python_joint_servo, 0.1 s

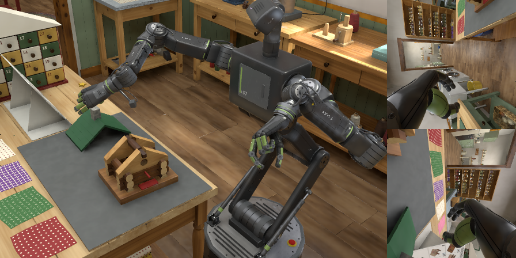R joints 114 45 -122 88 46 -64 27, 640 -386 215, 19 -74 -64, 97 24 0, 35, tips 15 21 124, 24 72 126, 6 72 126, -10 40 66, -21 39 60. L joints 59 73 -23 127 58 -93 -9, 443 396 310, 35 61 -71, -86 50 0, 35, tips 15 -22 124, 24 -72 126, 6 -72 125, -10 -40 66, -21 -39 59. Torso joints 368. Base. Camera 1224 1012 1049, -53 -65 -54, -78 63 0
right.servo_j([1.989, 0.781, -2.127, 1.529, 0.802, -1.119, 0.476])
right.gripper.move(0.035)
right.move_thumb(0.015, 0.021, 0.124)
right.move_index(0.024, 0.072, 0.126)
right.move_middle(0.006, 0.072, 0.126)
right.move_ring(-0.010, 0.040, 0.066)
right.move_little(-0.021, 0.039, 0.060)
left.servo_j([1.030, 1.278, -0.403, 2.225, 1.005, -1.630, -0.158])
left.gripper.move(0.035)
left.move_thumb(0.015, -0.022, 0.124)
left.move_index(0.024, -0.072, 0.126)
left.move_middle(0.006, -0.072, 0.125)
left.move_ring(-0.010, -0.040, 0.066)
left.move_little(-0.021, -0.039, 0.059)
torso.move(0.368)
base.move(0.000, 0.000, 0.000)

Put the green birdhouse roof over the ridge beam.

right.servo_j([1.988, 0.781, -2.127, 1.527, 0.803, -1.118, 0.476])
right.move_index(0.024, 0.073, 0.126)
right.move_ring(-0.010, 0.040, 0.065)
left.servo_j([1.032, 1.276, -0.404, 2.225, 1.004, -1.631, -0.157])
left.move_middle(0.007, -0.073, 0.125)
left.move_little(-0.021, -0.039, 0.060)
base.move(-0.005, 0.036, -0.112)
